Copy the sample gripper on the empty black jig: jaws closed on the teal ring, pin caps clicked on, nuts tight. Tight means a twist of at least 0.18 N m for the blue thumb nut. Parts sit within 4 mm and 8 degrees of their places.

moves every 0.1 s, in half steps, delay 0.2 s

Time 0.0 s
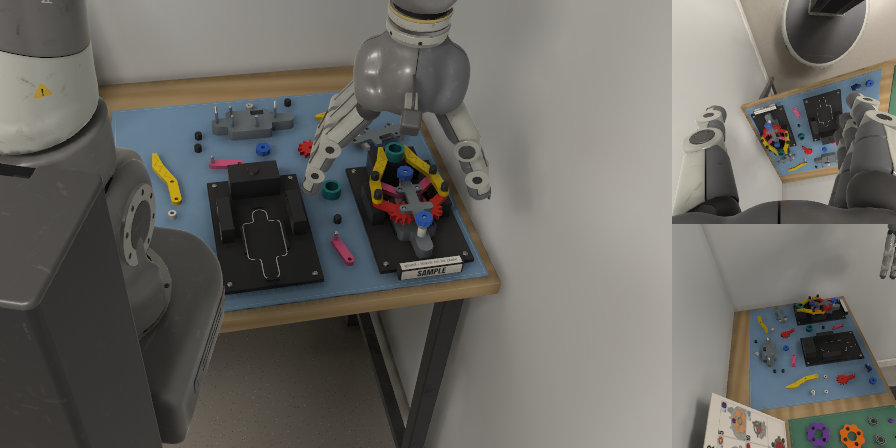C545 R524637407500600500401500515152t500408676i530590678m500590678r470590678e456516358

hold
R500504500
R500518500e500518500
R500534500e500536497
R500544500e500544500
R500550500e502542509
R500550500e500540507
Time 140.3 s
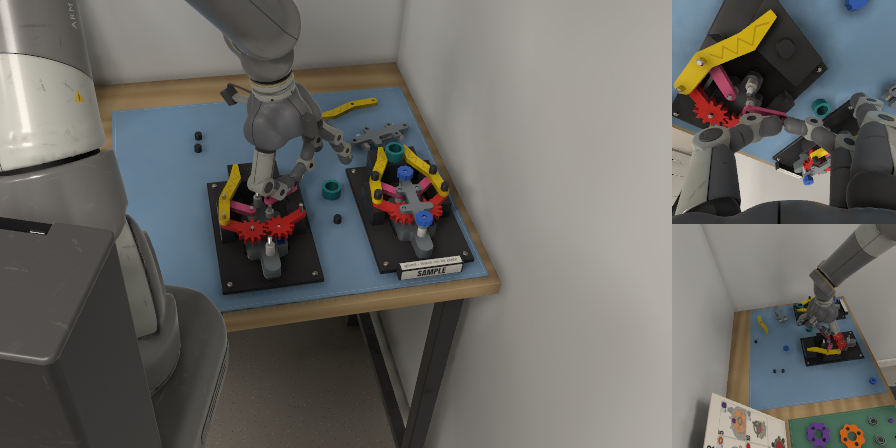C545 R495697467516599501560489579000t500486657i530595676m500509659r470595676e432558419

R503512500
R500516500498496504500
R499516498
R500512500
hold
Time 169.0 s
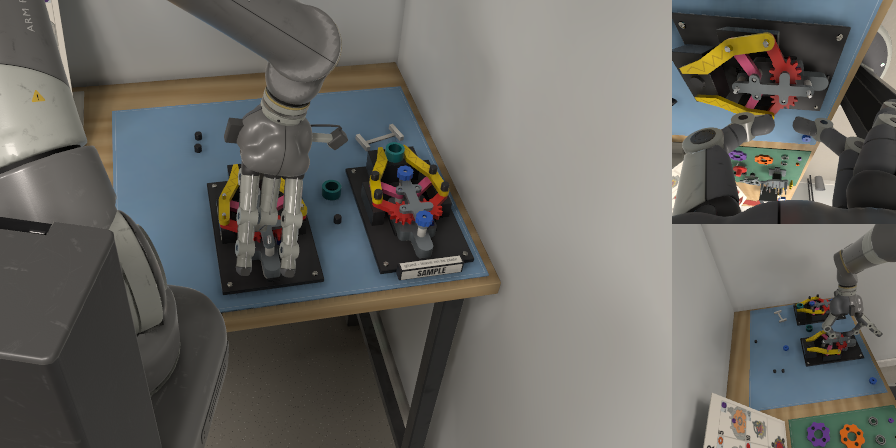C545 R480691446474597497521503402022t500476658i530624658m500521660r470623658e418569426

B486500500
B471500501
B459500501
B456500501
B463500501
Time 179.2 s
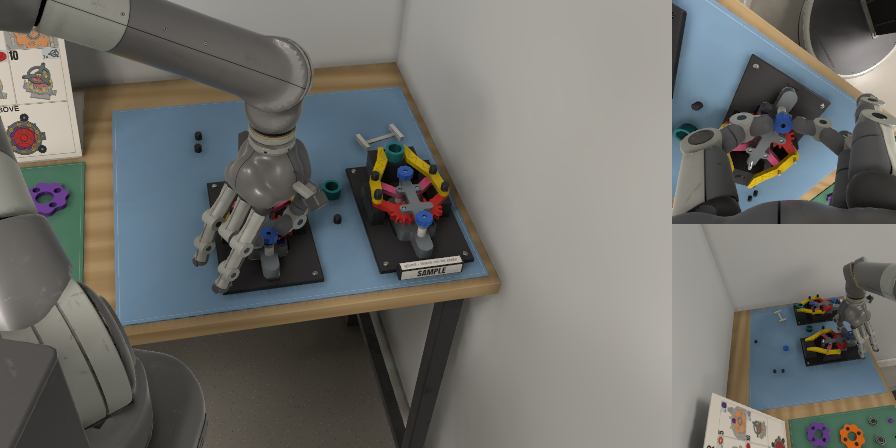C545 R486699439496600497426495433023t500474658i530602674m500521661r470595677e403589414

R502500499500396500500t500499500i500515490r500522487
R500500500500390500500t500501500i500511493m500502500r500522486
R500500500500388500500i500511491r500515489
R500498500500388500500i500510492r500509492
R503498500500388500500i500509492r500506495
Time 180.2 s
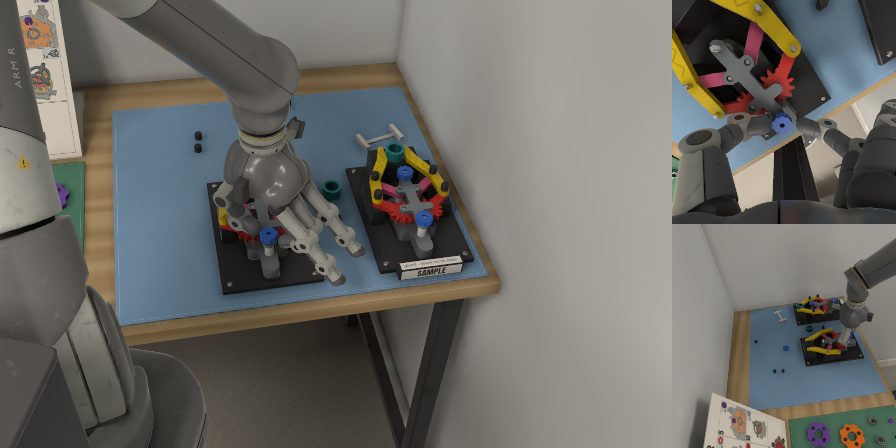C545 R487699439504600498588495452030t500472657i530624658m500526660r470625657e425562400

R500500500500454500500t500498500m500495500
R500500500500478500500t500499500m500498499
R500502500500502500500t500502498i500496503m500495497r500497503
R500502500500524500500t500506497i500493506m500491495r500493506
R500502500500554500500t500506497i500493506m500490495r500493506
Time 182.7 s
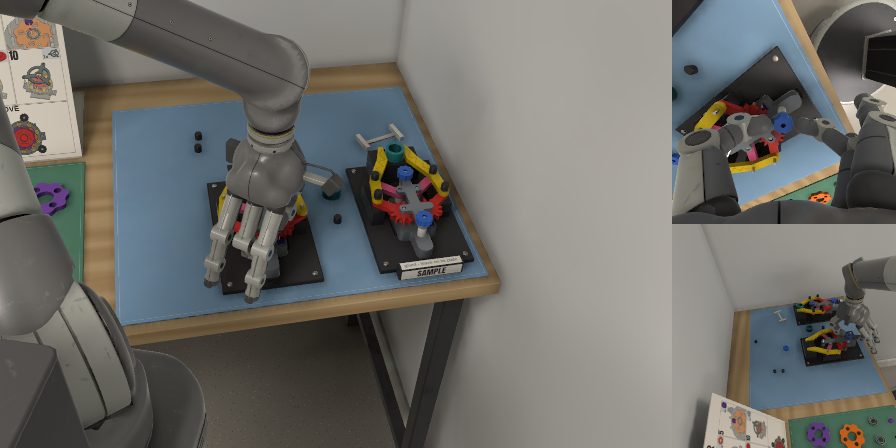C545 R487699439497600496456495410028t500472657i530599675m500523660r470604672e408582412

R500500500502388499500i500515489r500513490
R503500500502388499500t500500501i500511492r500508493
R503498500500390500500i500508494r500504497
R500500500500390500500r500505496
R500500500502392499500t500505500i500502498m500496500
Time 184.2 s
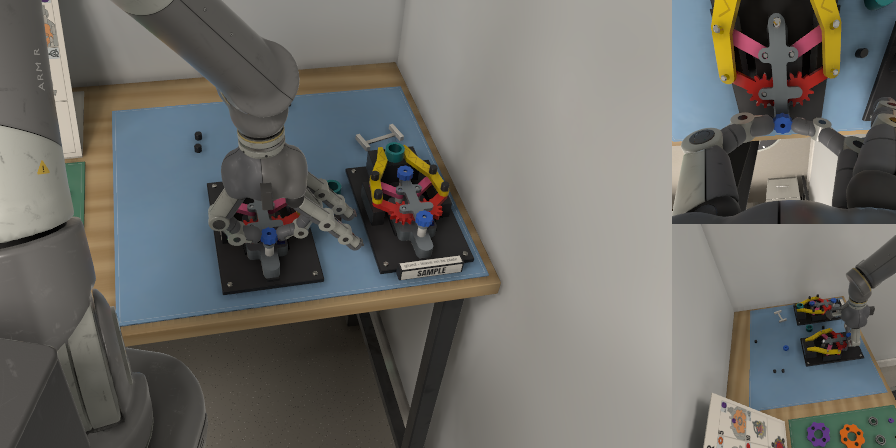C545 R487699439505600501599495512020t500476657i530616664m500519659r470618663e433556396

R500500500500508500500i500495503r500492505
R500502500500520500500m500489495r500492505
R500502500500546500500
R499502498498574501500i500505497r500493504
R499502498498594501500
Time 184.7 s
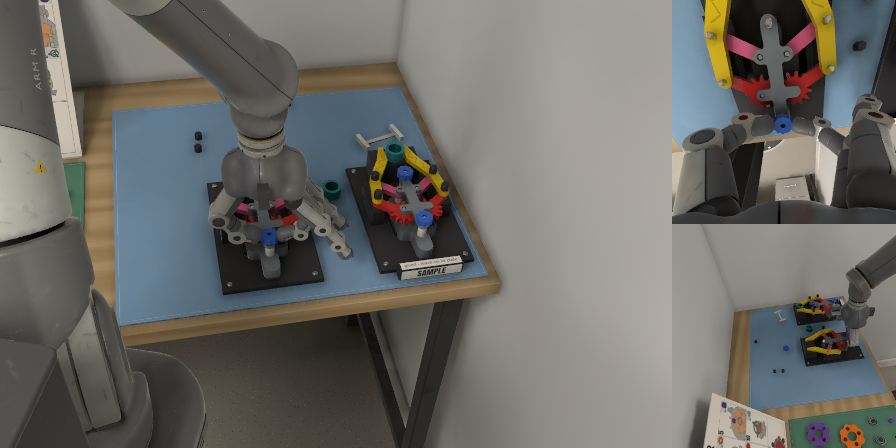C545 R487699439505600500600495499019t500477657i530603673m500519660r470606671e432557396

R499502498500606500500
R499502498500612500500
R500500500500614500500r500498501
R500500500500614500500
R497502500500614500500
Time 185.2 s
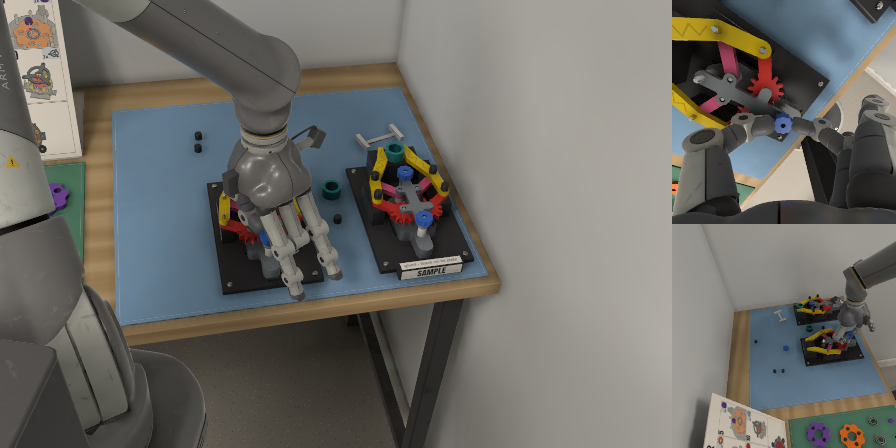C545 R487699439502600496556495417019t500477657i530608671m500519659r470600675e420566403

R500502500498612501500
R500500500498612501500
R500500500500602500500
R498502501500588500500t500506498m500490496r500499500
R500502500500562500500t500503499m500495498
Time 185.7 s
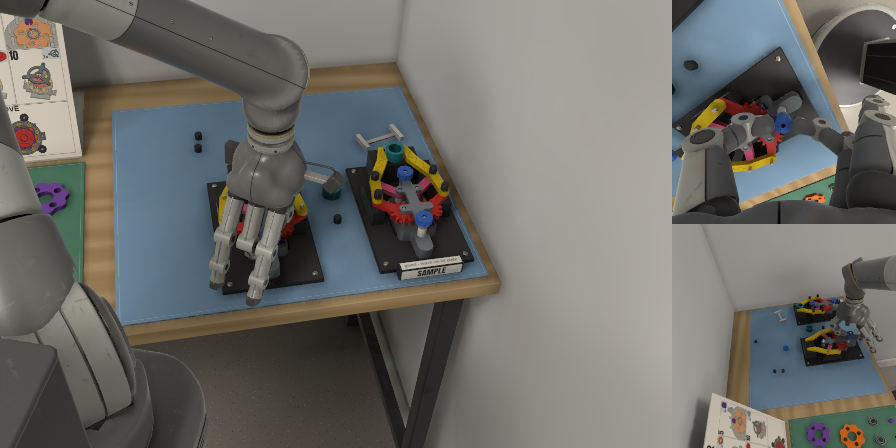C545 R487699439497600496452495412019t500477657i530608670m500519659r470598675e408581411

R500500500500534500500t500499500m500500501r500501500
R500500500500504500500t500498500m500501500r500501500
R500500500500478500500t500497500m500503500
R502498499500446500500t500496500m500504499
R502498499500418500500
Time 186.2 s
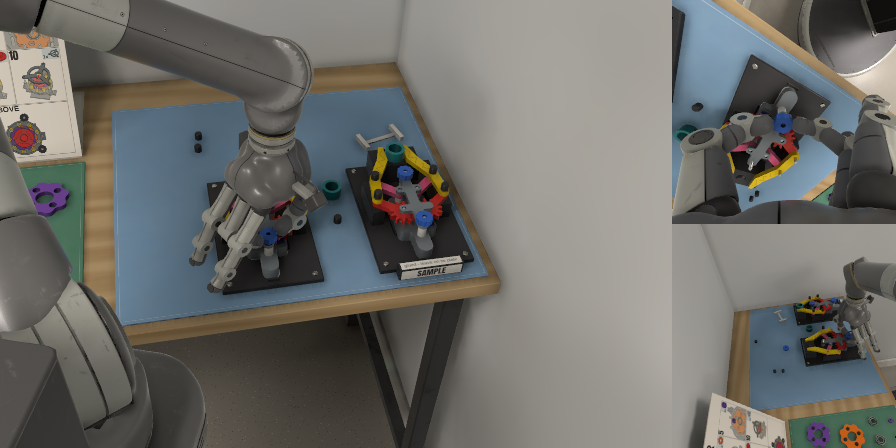C545 R486699439496600497424495435022t500475657i530608670m500520660r470599675e403589414

R502500499500400500500t500499500i500505497m500503500r500507496
R501500502500392500500i500510492r500514491
R501498502500388500500i500510492r500515490
R502498499500388500500i500508494r500515489
R502500499500388500500r500513490
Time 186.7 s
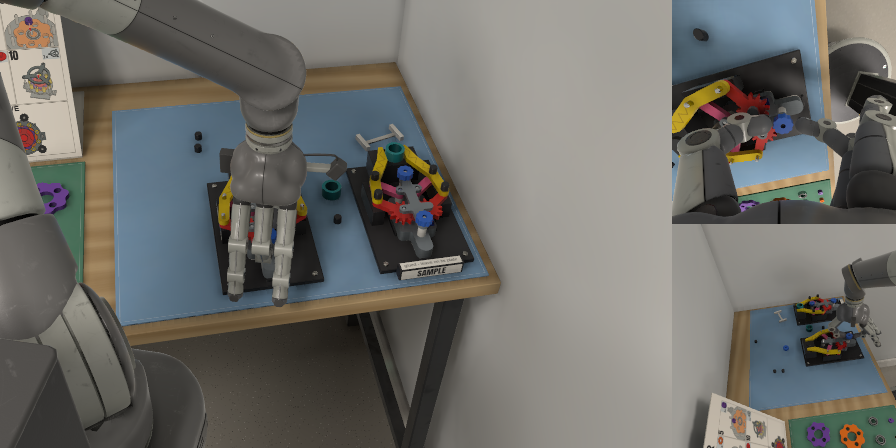C545 R487699439500600495502495400029t500472657i530611668m500525660r470608670e411577409

R500500500500388500500i500512490r500510492
R500500500502388499500i500509492
R500498500502390499500t500502500m500499500r500503498e548460471
R500498500500404500500t500505500m500495500
R500500500500422500500
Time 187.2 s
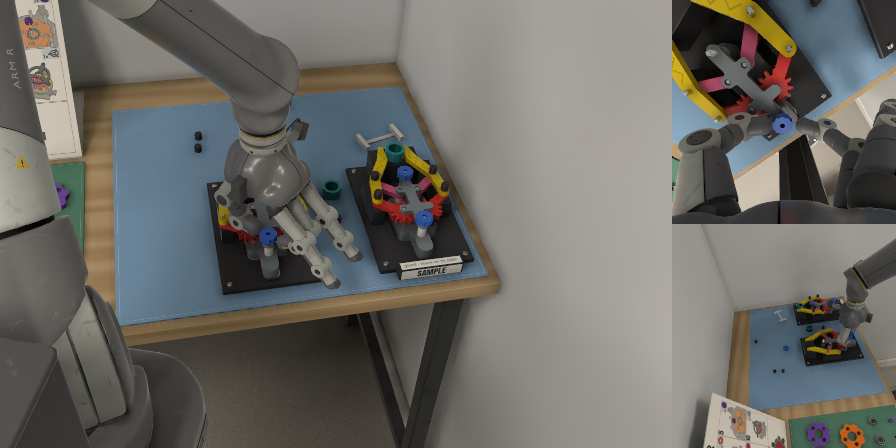C545 R487699439504600498590495456029t500473657i530623658m500525660r470624658e424563401

R500500500500446500500t500499500m500495500
R500500500500470500500t500498500m500499500
R500500500500496500500t500501499i500498502m500496498r500499501
R500502500500518500500t500505498i500493506m500492496r500495505
R500502500500546500500t500507497i500493506m500490495r500491507
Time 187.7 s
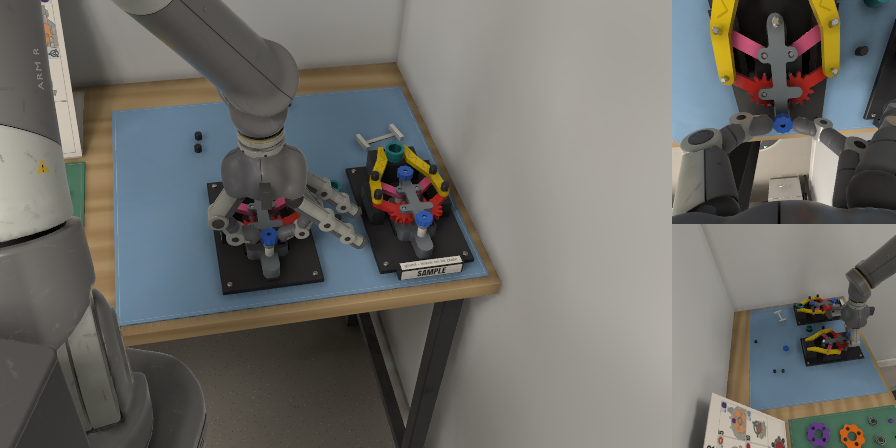C545 R487699439505600501599495510023t500474658i530625657m500521660r470625657e433557396

R499502498500572500500i500492506r500492507
R499502498500594500500t500507498i500492506m500490496r500492506
R500500500500608500500i500492506r500492506
R500500500500612500500t500507498i500492505r500492505e442550532
R500500500500614500500i500492505r500492505
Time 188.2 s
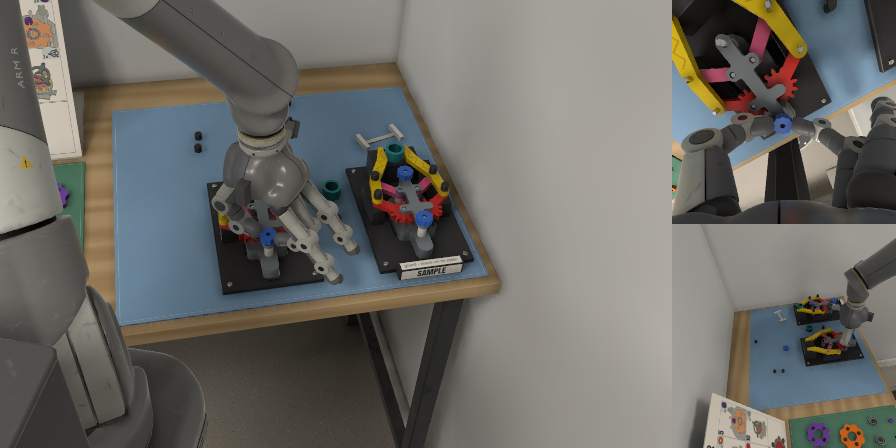C545 R487699439504600498586495449019t500476657i530614666m500519659r470614666e426561400

R500500500500614500500i500492505r500493504
R500502500500612500500i500492505r500492504
R500502500498612501500i500492504
R500500500498612501500i500495502r500494503
R500500500500602500500i500497501r500494503
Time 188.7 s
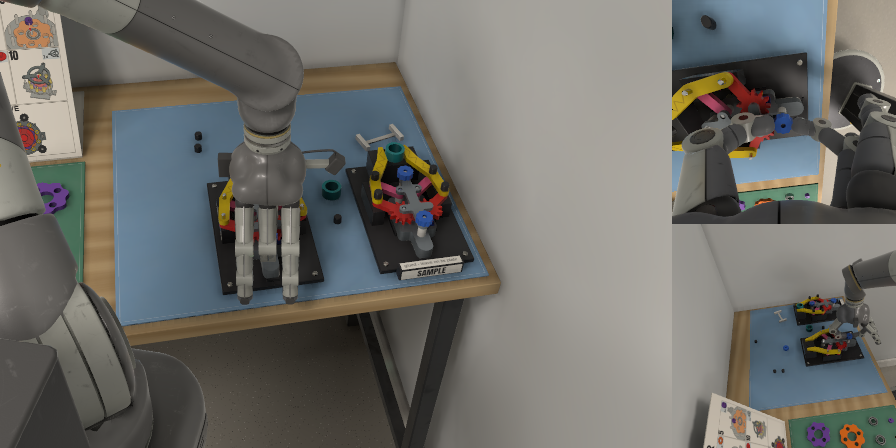C545 R487699439500600495493495400019t500477657i530602673m500519659r470602673e411576409

R500502500500588500500t500506498i500497501
R500500500500562500500t500503499i500499501m500495498r500499500
R500500500500534500500t500499500i500501500m500500501r500504498
R500500500500504500500t500498500m500502500
R500500500500476500500t500497500m500503500
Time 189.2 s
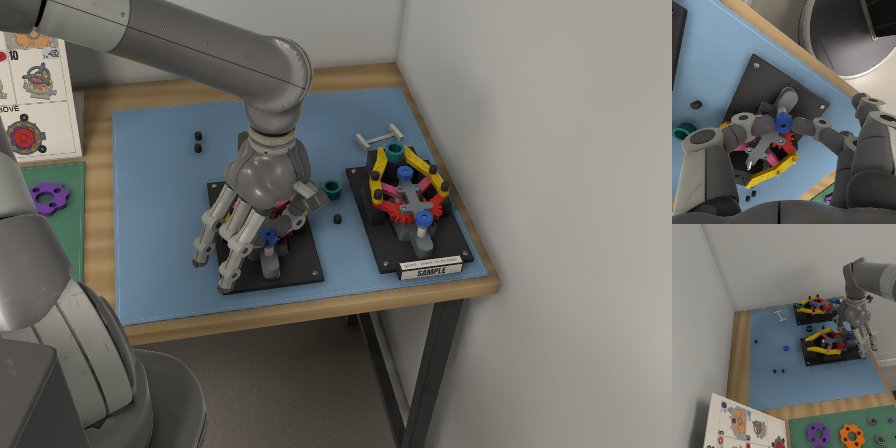C545 R486699439496600497423495436020t500476658i530597676m500520660r470596676e403589414

R502500499500446500500t500496500m500504499
R502498499500418500500
R502498499500400500500t500498500i500509495m500503500r500508495
R500500500500392500500i500516490r500516490
R502500499500388500500i500519487r500516490
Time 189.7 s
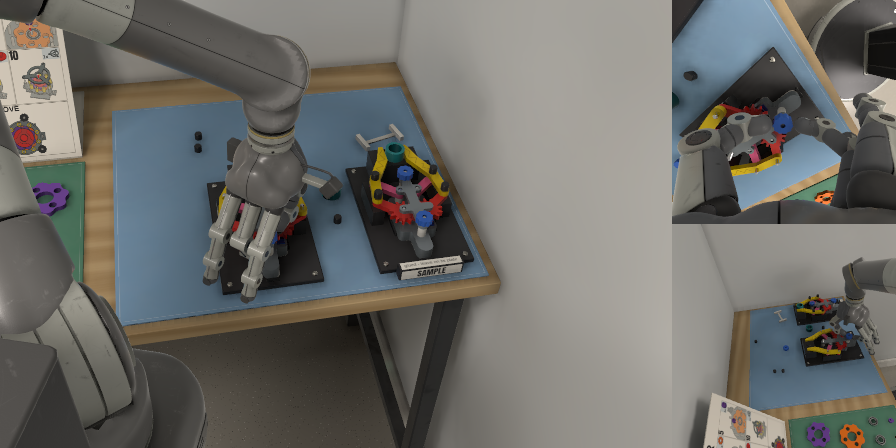C545 R487699439498600496460495408029t500472658i530598675m500524659r470600674e406584412

R502498499500388500500i500516489r500513491
R501498502500388500500i500511492r500510492
R501500502502388499500i500506495r500507494
R500500500502388499500t500501500i500503497r500505496
R500498500500390500500t500502500m500499500
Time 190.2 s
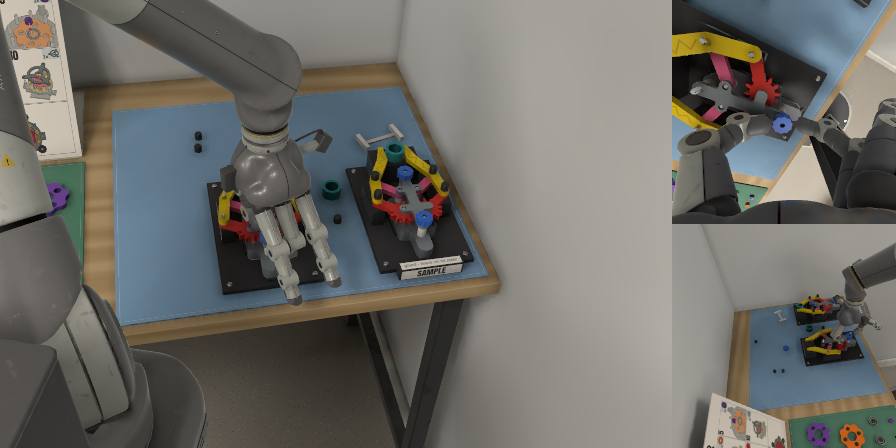C545 R487699439503600496563495422030t500472658i530622659m500525660r470621660e418568405

R501498502500404500500t500505500m500495500
R500500500500422500500
R500500500500446500500t500499500m500495500
R500500500500470500500m500499500
R500500500500488500500t500501499i500503497m500497498r500499501
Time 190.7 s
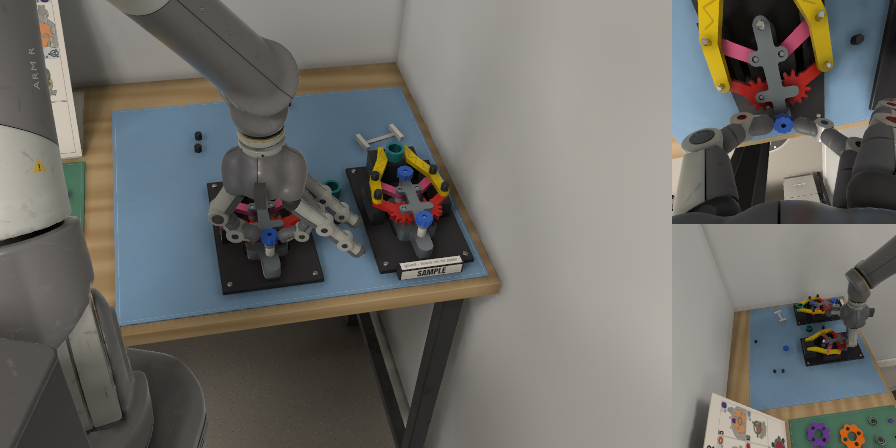C545 R487699439505600500600495502023t500475658i530621660m500521660r470624657e431558397

Rt500505498i500499500m500493496r500494505
Rt500507497i500496504m500490495r500493506
R500500500500500500500i500494505r500492506
Rt500507498i500494504m500490496r500492506
Ri500494504r500492506
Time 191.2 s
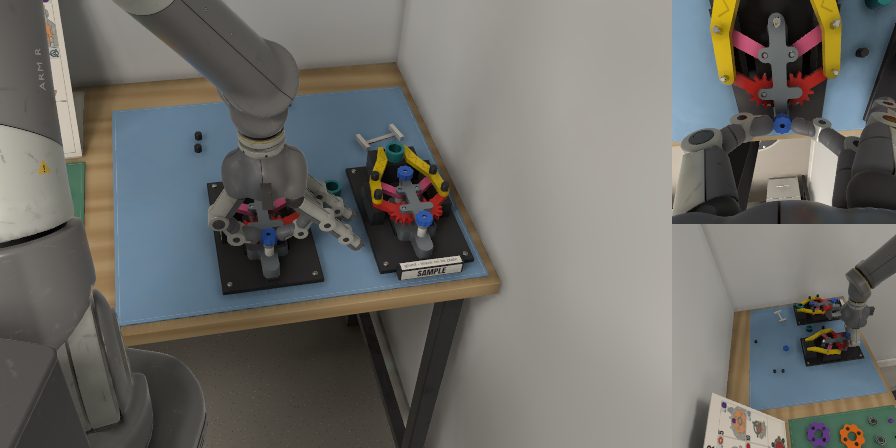C545 R487699439505600501599495511020t500475657i530616664m500518658r470619662e433556396

R500500500500510500500i500495504r500492505
R500502500500522500500i500493504r500492505
R500502500500544500500t500507497r500492505
R499502498500572500500r500492505e459526522
R499502498500594500500i500495503r500493504
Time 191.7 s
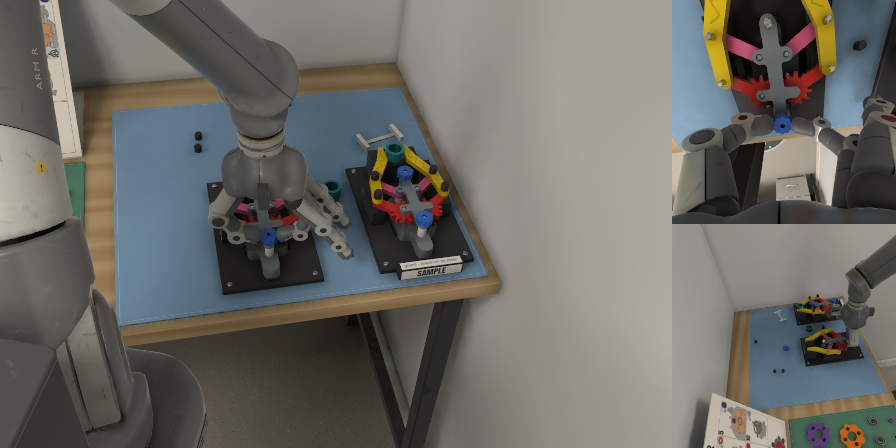C545 R487699439505600500600495499019t500476657i530606671m500518659r470607670e432557397

R499502498500606500500i500494503
R500502500500614500500
R500502500500614500500r500498501
R500502500500614500500i500497501m500489496r500498501
R500502500498614501500
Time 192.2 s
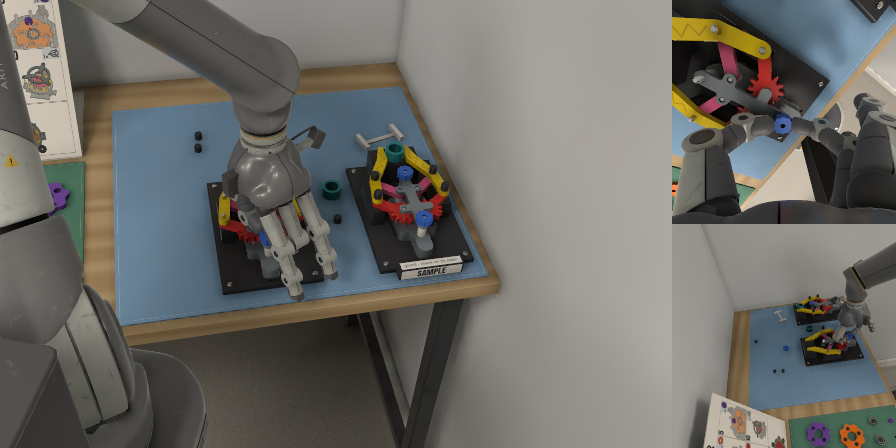C545 R487699439503600496556495417019t500476657i530598675m500519659r470599675e419567404

R500500500498614501500i500497501
R500502500500612500500
R498502501500602500500
R498500501500588500500t500506498m500490496r500499500
R501502502500564500500t500503499m500495498
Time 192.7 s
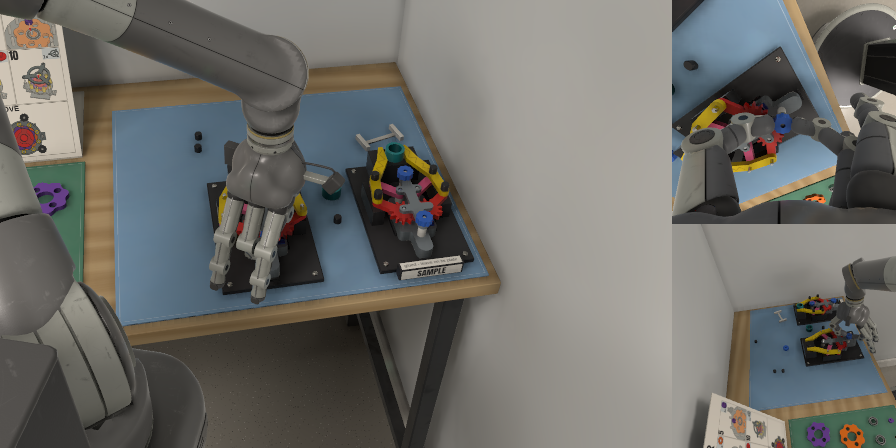C545 R487699439498600496452495412019t500476657i530595676m500518659r470597676e407582411

R500502500501534502500t500499500m500499500r500501500
R500500500501504502500t500498500m500501500r500501500
R502500499498478501500t500497500m500503500
R502500499499446498500t500496500m500504500
R501500502500416500500t500496500
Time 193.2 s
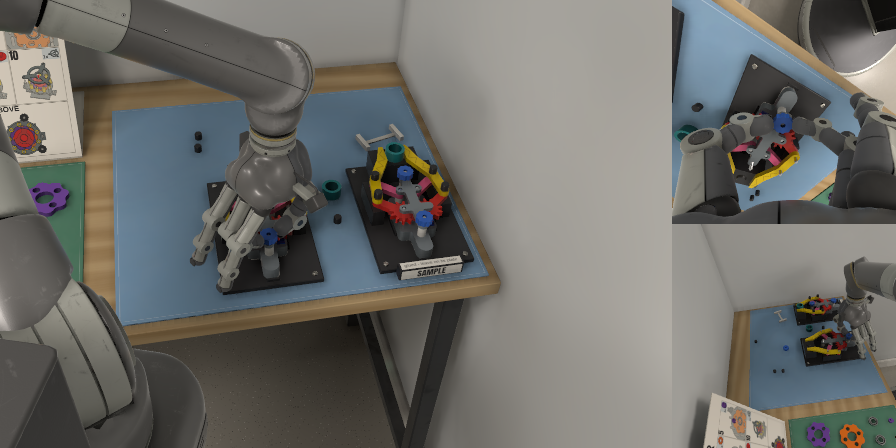C545 R486699439496600497424495435022t500475657i530595676m500520660r470598676e404589414

R500498500500400500500t500499500
R502498499500392500500i500514493m500502500r500512493
R500500497500388500500i500517491m500502500r500515491
R500500500502388499500i500517490r500516490
R501500502502388499500i500516489r500514490
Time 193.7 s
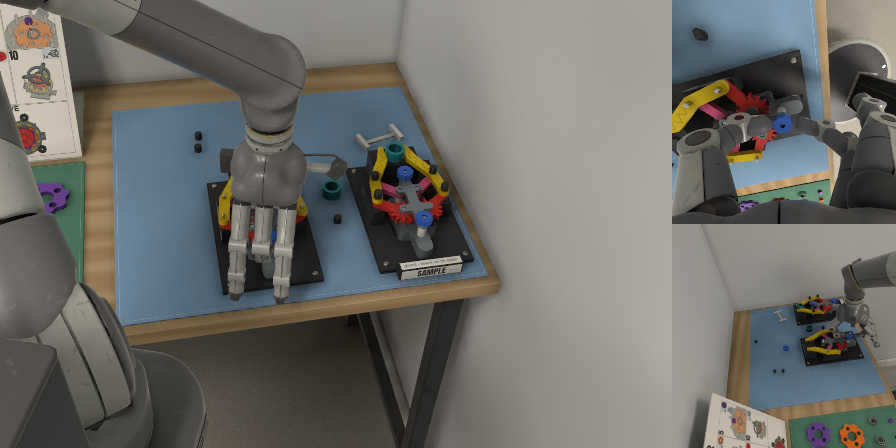C545 R487699439500600495502495400029t500472657i530602673m500524660r470603673e411577410

R500498500500388500500i500513490r500512491e542456473
R502498499500390500500i500509492r500509493
R500500500500390500500t500502501i500504496m500498500r500505495
R501500502500402500500t500505500m500495500
R501498502500422500500t500505500
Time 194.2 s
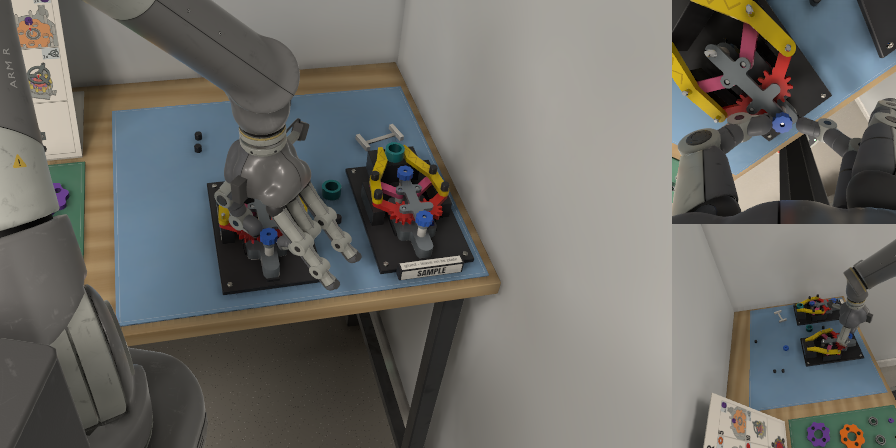C545 R487699439504600498590495456030t500472657i530620661m500525660r470623659e423563402

R500498500500448500500t500499500m500495500
R500500500500470500500m500495500
R500502500500494500500t500501499i500504496m500497498r500499501
R499502498500518500500t500505498i500501499m500494496r500496504
R499502498500546500500t500508497i500496503m500491495r500493506
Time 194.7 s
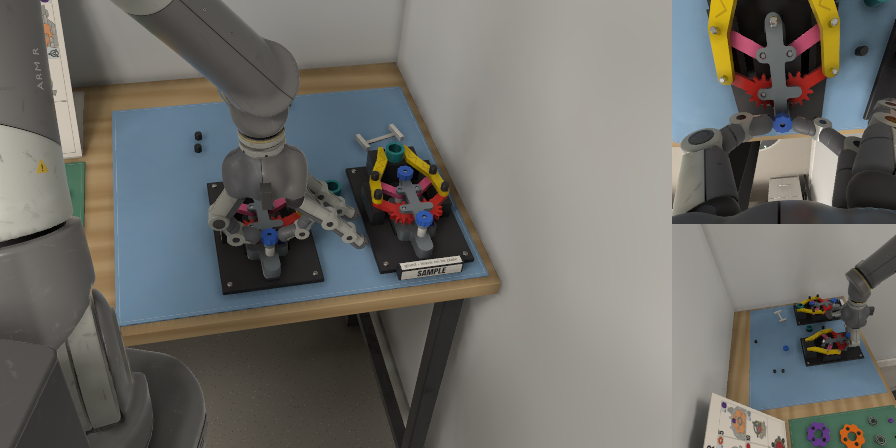C545 R487699439505600500599495511022t500474658i530620661m500519660r470624657e433557397

R499502498500574500500i500494505r500492506
R500500500500594500500t500507498i500494505m500490496r500492506
R500500500500608500500i500496503r500492506
R500500500500612500500t500507497i500496502r500492505e442550532
R500500500500612500500i500497502m500489495r500492505
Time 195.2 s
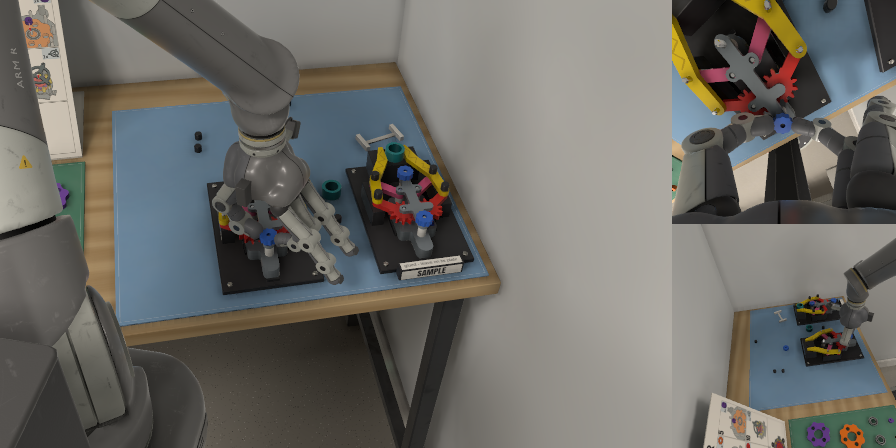C545 R487699439504600497586495449019t500476657i530612668m500519659r470615665e425562400

R500502500500614500500i500498501r500492505
R500500500500614500500i500495503r500492505
R500500500500612500500i500496502r500492505
R498502501498612501500i500496502r500492504
R498500501498602501500i500496502
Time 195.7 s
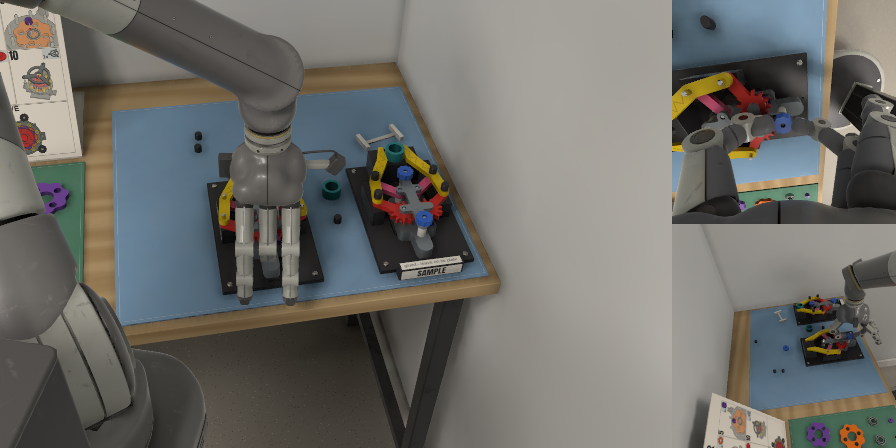C545 R487699439500600495492495400019t500477657i530606671m500519659r470603672e411576409

R500500500500588500500t500506498i500496502m500490496
R500500500500562500500t500503499i500499500m500495498r500501500
R500500500500534500500t500499500i500502499m500500499r500503499
R503500500500504500500t500498500m500501500
R502498499500476500500t500497500m500502500
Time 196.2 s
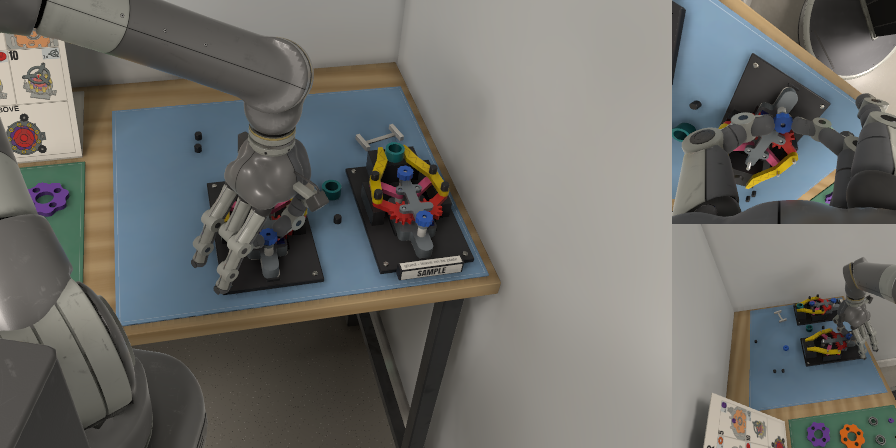C545 R486699439496600497423495437020t500476658i530601673m500519660r470597675e403589414

R502498499500446500500t500496500m500503500
R502500499500418500500m500503500
R500500500500400500500t500498500i500504498m500503500r500505497
R500500500500392500500i500511493r500513492
R502498499500388500500i500513491m500502500r500516490
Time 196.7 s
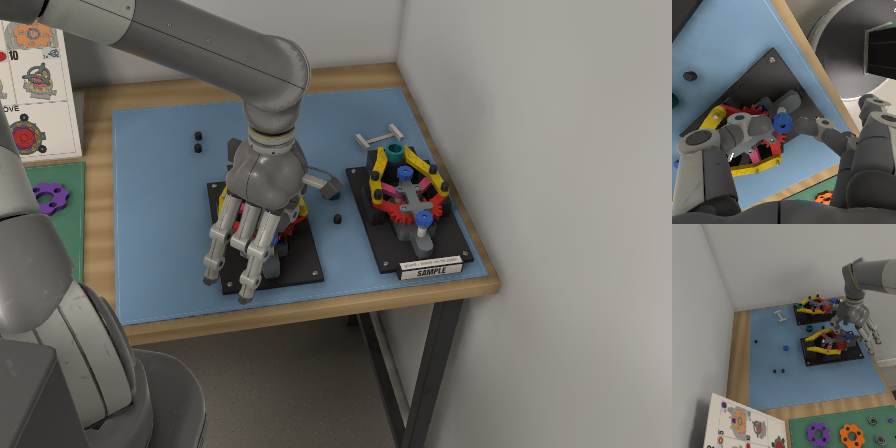C545 R487699439498600495460495409028t500472657i530604672m500523660r470599675e406584413

R502498499500388500500i500511492r500516489
R502500499502388499500i500510492r500513490
R500500500502388499500t500501500i500507494r500509493
R501498502500388500500i500505495
R501498502500390500500t500502500i500503497m500498500r500503498
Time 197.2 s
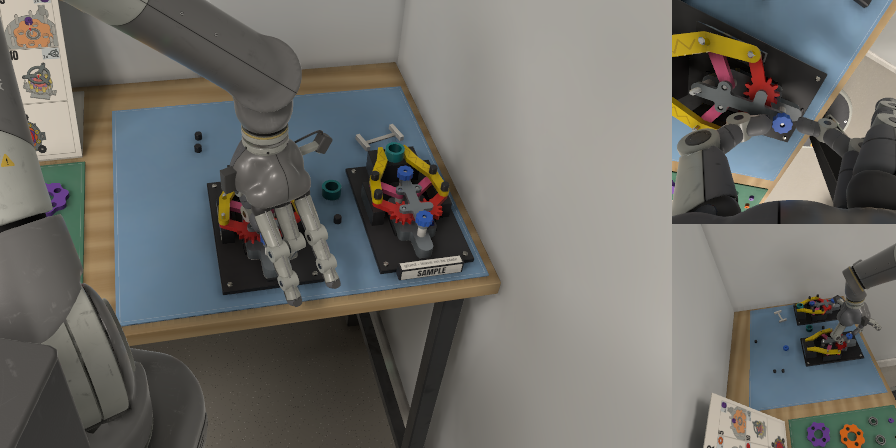C545 R487699439503600496563495422031t500472657i530620661m500525660r470620661e417569405

R500500500500404500500t500505500m500495500
R500500500500422500500
R500500500500446500500t500499500m500495500
R500498500500470500500m500495500
R500498500500488500500t500501499i500499501m500497498r500501499
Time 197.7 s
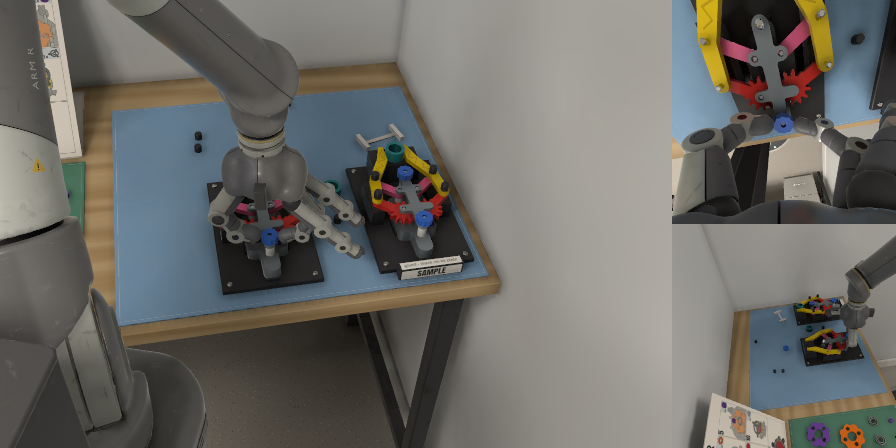C545 R487699439505600500600495502023t500475658i530624657m500522660r470623659e431558397

Rt500505498i500494505m500494496r500498502
R500500500t500508497i500493506m500491494r500494505
R500500500500500500500i500492506r500491507
Rt500507498i500492506m500490496r500491507
Ri500492506r500494504
